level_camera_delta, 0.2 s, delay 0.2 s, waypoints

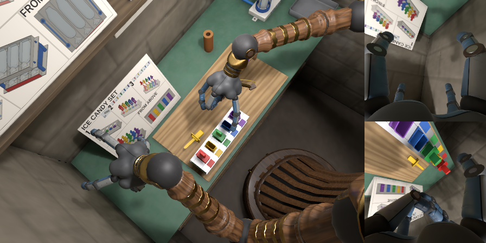R 2 971 358, -41 79 -46, -51 -62 -60, 0, tips 0 35 114, 110 0 179, -1 -8 138, -30 1 179. L -299 788 135, -68 71 20, 41 59 -69, 195, tips 0 110 179, 110 0 179, 0 -110 179, -110 0 179. Base. Camera 1211, -11 94 31, 99 11 0

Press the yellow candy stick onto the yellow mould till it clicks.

R460520531499496502500t500499507i500500500m501493490r500500500 L500500500 B500500500
